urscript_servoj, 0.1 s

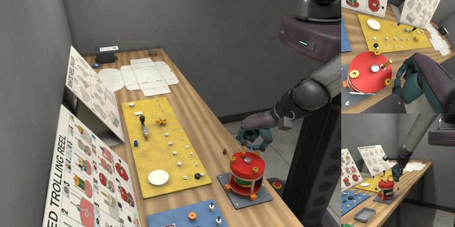R joints -96 80 -37 116 34 11 88, 317 194 100, 0 0 -100, 75 -66 0, 0, tips 18 36 107, 19 52 108, 6 43 74, -10 40 66, -21 39 59. Torso joints 887. Base. Camera 629 773 614, -11 -84 -53, -99 15 -3
servoj([-1.6835, 1.4011, -0.6457, 2.0273, 0.5935, 0.1884, 1.5426])
rq_move(255)
set_thumb([0.018, 0.036, 0.107])
set_index([0.019, 0.052, 0.108])
set_middle([0.006, 0.043, 0.074])
set_ring([-0.010, 0.040, 0.066])
set_little([-0.021, 0.039, 0.059])
set_torso([0.887])
set_base([0.000, 0.000, 0.0000])

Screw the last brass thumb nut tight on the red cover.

servoj([-1.6839, 1.4018, -0.6543, 2.0149, 0.5905, 0.2027, 1.5425])
rq_move(254)
set_thumb([0.018, 0.039, 0.107])
set_index([0.019, 0.051, 0.108])
set_middle([0.006, 0.044, 0.073])
set_base([0.000, 0.000, 0.0002])
